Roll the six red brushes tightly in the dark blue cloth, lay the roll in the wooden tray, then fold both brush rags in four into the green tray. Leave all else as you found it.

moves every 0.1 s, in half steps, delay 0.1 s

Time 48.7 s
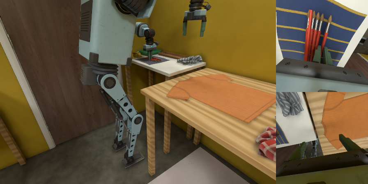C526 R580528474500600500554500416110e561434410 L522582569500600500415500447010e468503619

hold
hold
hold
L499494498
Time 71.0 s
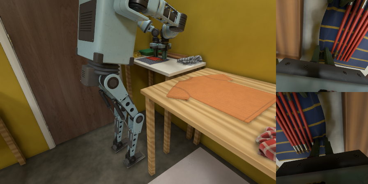C526 R555585571500600500585500553017e562509497 L539583599501600500415500447016e475486611

hold
hold
hold
R499504498500500500496 L497506500498500501496
hold
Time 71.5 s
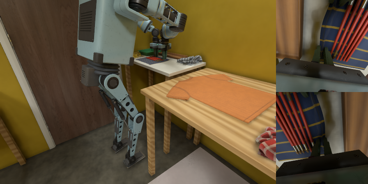C526 R555585571500600500585500553012e562509497 L539583599500600500415501447012e475486610

R500504500500500500497 L497506500500500500497
hold
hold
hold
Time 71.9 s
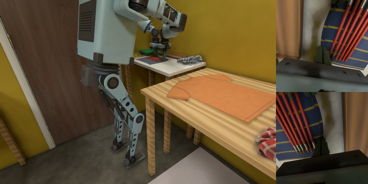C526 R555585571500600501585500553002e562509497 L539583599501600500415501447002e475486611

L498506501500500503497
hold
hold
R499496498 L497498500500500500504
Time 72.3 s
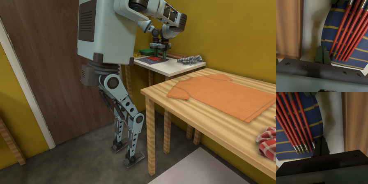C526 R555585571500600501585500553002e562509497 L539583599500600500415500447002e475486610

R499488498 L497490500
R497478497 L496480498
R492474494499500498500 L491474495502500499500e483488511
R487474490502500496500 L485474492503500497500e479486515
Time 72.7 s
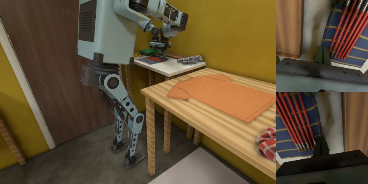C526 R554582570500600501585500553002e564508496 L538580599500600500415500447002e474484611

R484476487503500495500 L484476490502500496500
R482484484503500495500 L481482487503500495500
R480486485503500495500e511486491 L478484487505500493500
R477490485504500492500e509488492 L476490487505500493500
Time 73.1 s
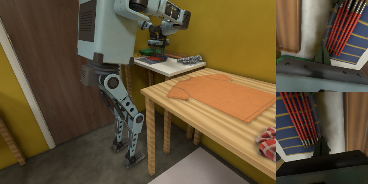C526 R550577568504600503585495553002e567506494 L534575596504600503415505447002e470480615

R477492485504500492500 L474492485505500493500
R475498482504500492500 L473498483505500493500e478498514
R477498482505500493500 L476498484505500493500e472510516
R477504482505500493500 L474504485505500493500
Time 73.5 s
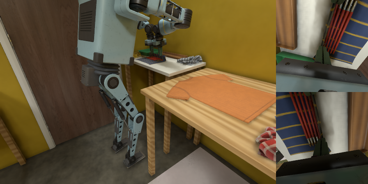C526 R544575564511599507584487552002e569504491 L528573592511599507416513448002e464478618

R476508484504500492500 L476506487506500492500
R476510484505500491500 L476508487506500492500
R476512484505500491500 L476512487506500492500
R479514484504502492500 L477514485505500493500
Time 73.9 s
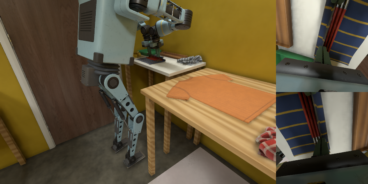C526 R539577561516598511583480552002e569505491 L523575589516598511417519448002e461478619

R481516487504502492500 L478516487505500493500
R485514489503500495500 L482516491503500495500
R488510492503500497500 L488512495502500496500
L495504497
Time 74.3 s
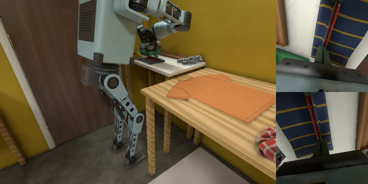C526 R535579559521597514582475551002e568508491 L519578587521597513418525449002e459481620

R500502497499500498500
R502500499
hold
hold
Le518476493
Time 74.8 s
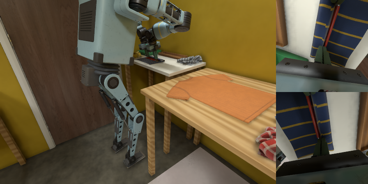C526 R535580558522597514582474551002e568508491 L519578586522597513418525449002e459482621

L498502501e534456485
Le537450479
Le539450475
Le541452471
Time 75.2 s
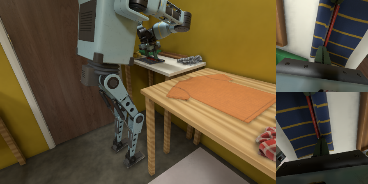C526 R535580558522597514582474551002e568508491 L519578586522597513418525449002e464474618

R500502500500500500500 Le538458471
R502500499
hold
L498500501
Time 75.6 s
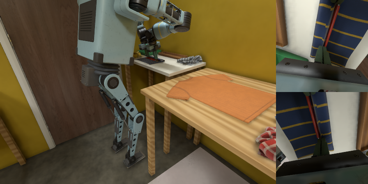C526 R535580558521597514582474551002e568508491 L519578586522597513418525449002e471466613

hold
hold
R499502498498500501500 L497502500501500502500
R496504495495500504500 L495504497498500504500e497506503
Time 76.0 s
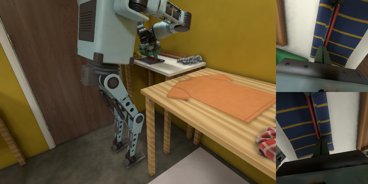C526 R535580558521597514582474551002e568508491 L519578586522597513418525449002e471466613

R492504494495500507500 L492504496496500508500e494510505
R492504494494500508500 L491504495495500509500e492510506
R492506494494500508500 L491506495495500507500e492512506
R493504495497500505500 L493504498497500505500e492512506
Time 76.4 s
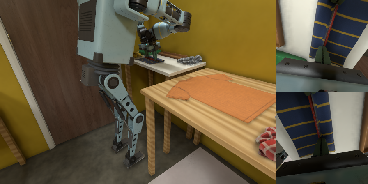C526 R533581557517598511583479551002e567509490 L517579586517598511416520449002e470467614

L496502498e494508505
R500500497498500501500
R502500499
hold
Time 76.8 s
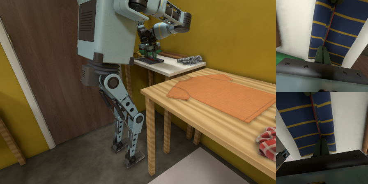C526 R532581557515598510584482552002e567509490 L517579585515598509416517448002e469469614

hold
R500500500500500500511 L498500501500500500511
hold
hold
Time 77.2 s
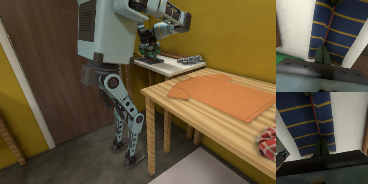C526 R533581557515598510584483552006e567509490 L516579585515598509416517448006e469469615

hold
hold
hold
hold
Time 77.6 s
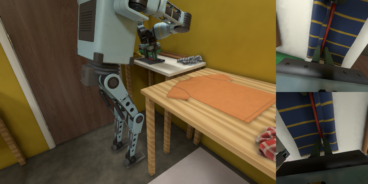C526 R533581557515598510584483552013e567509490 L516579585515598509416517448013e469469615

hold
R496500498498500501500 L499500498500500503500
R493500495498500504500 L495500497498500504500e494510505
R489502493495500507500 L489500493495500507500e488516510
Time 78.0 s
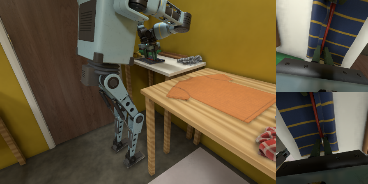C526 R532581557514599509584483552013e567509490 L516579585514599509416516448013e469469614

R488502492494500508500 L487502490494500508500e489514509
R487498490493500511500 L485498492495500509500e490510506
R487492490493500511500 L487492490493500511500e490508506
R489482493493500511500 L491482492493500511500e483506511
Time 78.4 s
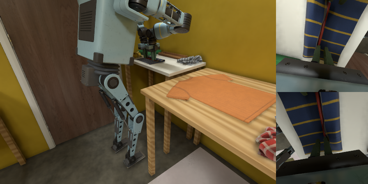C526 R529581555507600505585492552013e567510490 L513579583507600505415509448013e466472616

R495472497494500508500 L495474497492500509500e479508512
R499472498495500507500 L497472500495500507500e479504510
R499480498497500505500 L499480498497500505500e487504506
L499492498
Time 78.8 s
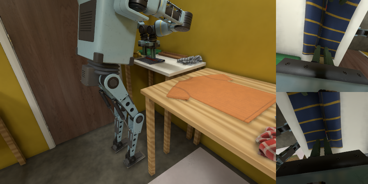C526 R528576554501600501585499553013e568508490 L512574582501600500415501448013e462473619

R500498500
hold
hold
R509500505 L510502502
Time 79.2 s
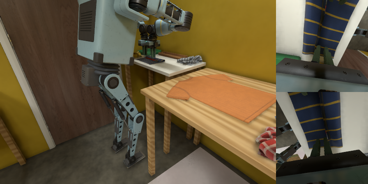C526 R528575554500600500585500552013e568508490 L512573582500600500415500448013e461473619

R519502510 L521502506e503518500
R530502517 L532504513e503528500
R534504521 L538506518e512524495
R535508523 L538508515
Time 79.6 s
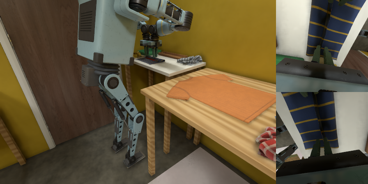C526 R533576557500600500585500552013e569507490 L517574584500600500415500448013e462476619

R531516518 L534514513
R517522511 L522524508
R507528505e494506502 L508530504
R501524502 L501524502
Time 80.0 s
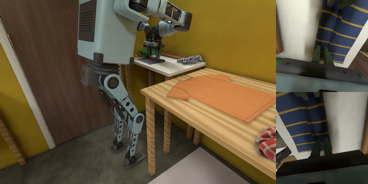C526 R538580560500600500585500552013e568508491 L523578586500600500415499448013e466480617

R500514500 L500512500
R500510500 L500510500
R501504502
R500502500 L500502500
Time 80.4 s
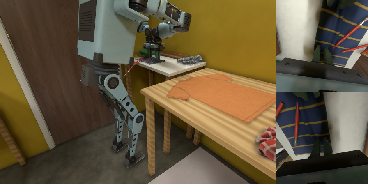C526 R539583560501600500585500553013e567509491 L524581587500600500415500448013e467483616

hold
hold
hold
hold
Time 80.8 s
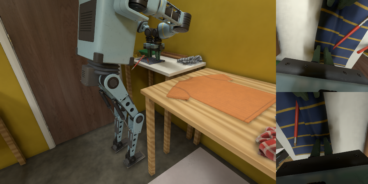C526 R539583560501600500585499553013e567509491 L523581587500600500415500448013e467483616

R500502500
L500504500
hold
R500504500
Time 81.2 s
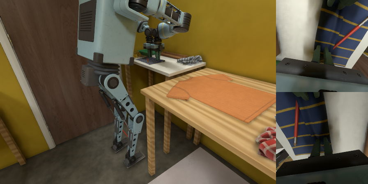C526 R539583560501600500585499553013e567509491 L524581587500600500415500448013e467483616

hold
hold
hold
hold
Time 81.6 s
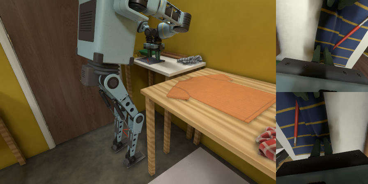C526 R539583560501600500585499553013e567509491 L524581587500600500415500448013e467483616

hold
hold
hold
hold
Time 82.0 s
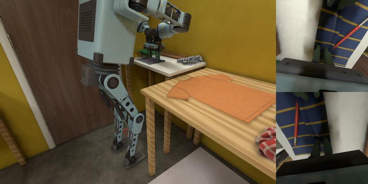C526 R539583560501600500585499553013e567509491 L524581587500600500415500448013e467483616

R500502500
R500494500
R496484498
R478476492
R455478483
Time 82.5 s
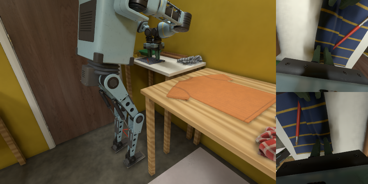C526 R536580559500600500585500553013e568508491 L524581587500600500415500448013e467483616

R434488474
R419498469
R412502467e483512514
R416504471e480512517
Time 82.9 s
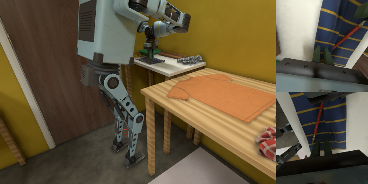C526 R522578554500600500585499553013e566510491 L524581587500600500415500448013e467483616

R442518484e480518514
R472534495
R497530505
R513518513
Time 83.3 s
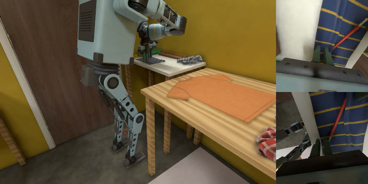C526 R511583551500600500585500553013e562514495 L524581587500600500415500448013e467483616

R520508515
R523502515
R524500516
R523500515
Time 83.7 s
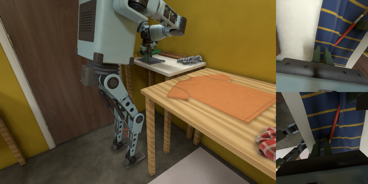C526 R516584554500600500585500553013e562514495 L524581587500600500415500448013e467483616

R523500515
R523500515
R523500515
R521500516
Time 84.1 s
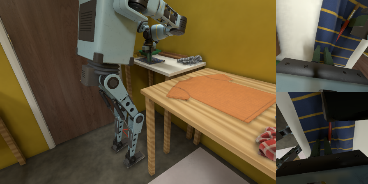C526 R521584557500600500585500553013e562513495 L524581587500600500415500448013e467483616

R519500513
R512500508
R507500505
hold
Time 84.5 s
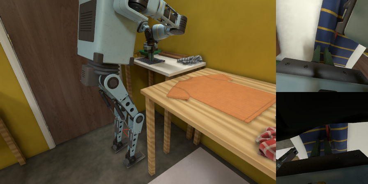C526 R524584560500600500585500553013e562513495 L524581587500600500415500448013e467483616

hold
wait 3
R500492497
R500482494
R503470495
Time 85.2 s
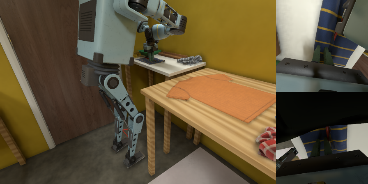C526 R524584559500600500585500553013e563512495 L524581587500600500415500448013e467483616

R508466494
R528474500e516478491
R552490506e518480487
R562502508
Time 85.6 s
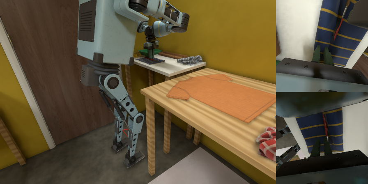C526 R529577559501600500585499552013e567508493 L524581587500600500415500448013e467483616

R557508509
R535518504
R513526503
R503522500
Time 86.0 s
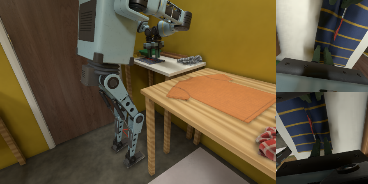C526 R538579560500600500585500552013e568508491 L524581587500600500415500448013e467483616

R501512502500500500500
R500508500
hold
R500502500
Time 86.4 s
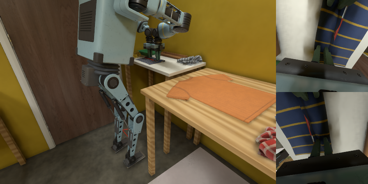C526 R539583560500600500585500553013e567509491 L524581587500600500415500448013e467483616

R500502500
hold
hold
R497502500 L497504500
R496502498 L496504498
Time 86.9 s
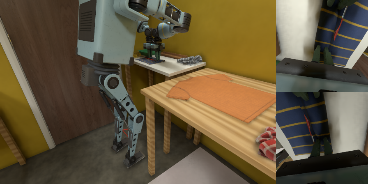C526 R539583560500600500585500552013e567509491 L523581587500600500415500448013e467483616

R493502495 L492504496
R493502495 L491504495
R493500495 L489502493
R492500494 L489502493
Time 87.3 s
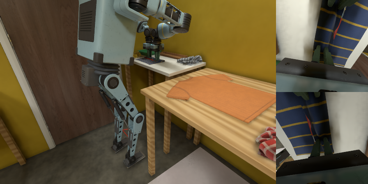C526 R537583559500600500585500553013e567510491 L522581586500600500415500448013e466483617

R491500495 L491502495
R491500495 L492500494
R493500495 L493500495
R497500497 L496500498
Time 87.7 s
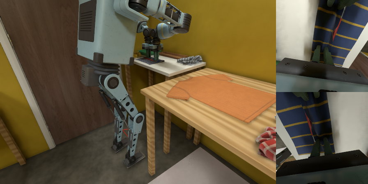C526 R535583558500600500585500553013e567510490 L520581584500600500415500448013e465483617

hold
L499500498
hold
hold
hold
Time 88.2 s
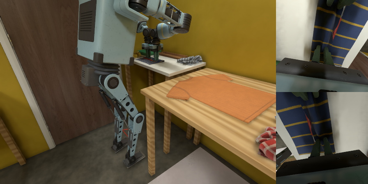C526 R535583558500600500585500553013e567510490 L520581584500600500415500448013e465483617

hold
hold
hold
R499500498500500500497 L500500500500500500497
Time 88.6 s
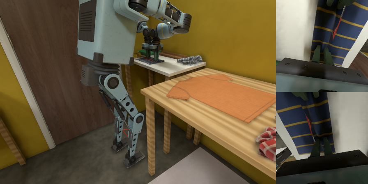C526 R535583558500600500585500553013e567510490 L520581584500600500415500448013e465483617

hold
R500500500500500500497 L500500500500500500497
hold
R500502500500500500497 L500502500500500500497
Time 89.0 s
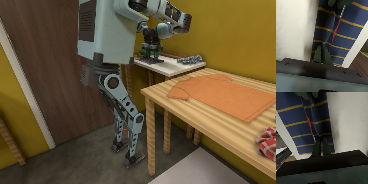C526 R535583557500600500585500553008e567510490 L520581584500600500415500448008e465483617

hold
hold
hold
R500504500498500501497 L498504501500500500497
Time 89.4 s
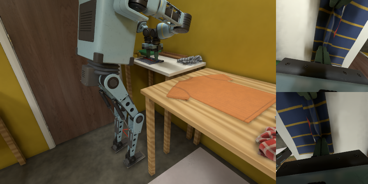C526 R535583558500600500585500553002e567510490 L520581584500600500415500448002e465482617

hold
R500502500500500500500 L500500500
R500498500500500500507 L500498500500500500507
R500494500 L501492502
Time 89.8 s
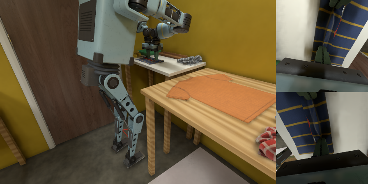C526 R535583558500600500585500552002e567510490 L520581584500600500415500448002e465482617

R501488502 L501486502
R503486500 L501486502
R502490499 L500492500
R500494500 L500494500
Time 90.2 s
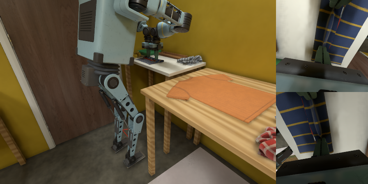C526 R535580558500600500585500552002e568509490 L520578584501600500415500448002e464481618

hold
hold
hold
R497500497 L499502498
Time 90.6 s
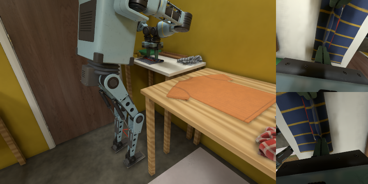C526 R535579558500600500585500552002e568509490 L520578584500600500415500448002e464481618

R493502495 L493502495
R489502493 L488502492e502494499
R487502490 L485500492
R487502490 L487500490
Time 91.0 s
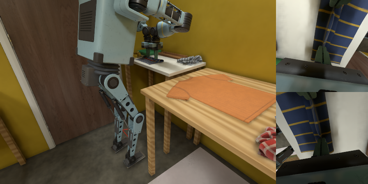C526 R534580557500600500585500552002e568509490 L519578584500600500415500448002e464480618

R487504490 L487504490
R489506493 L489508493
R495510497 L495510497
R497510500 L496510498
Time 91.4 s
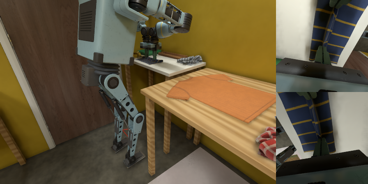C526 R531580555500600500585500552002e568510489 L516579582501600500415500448002e463480618

R499508498 L499508498
L500504500
R500502500
hold
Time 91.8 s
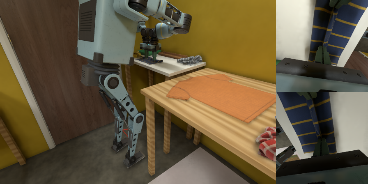C526 R531582555500600500585500552002e567511489 L516580581500600500415500448002e464481618

hold
hold
R500500500500500500511 L500500500501500502511
hold
L500500500
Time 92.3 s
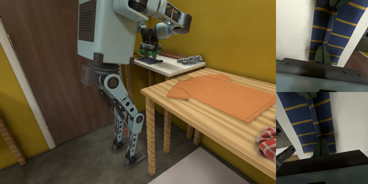C526 R531582555500600500585500552007e567511489 L516580582500600500415500448006e464481618

hold
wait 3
R500494500 L500494500
R500488500500500500503e505486503 L501488502499500498503
R504480502 L504480502
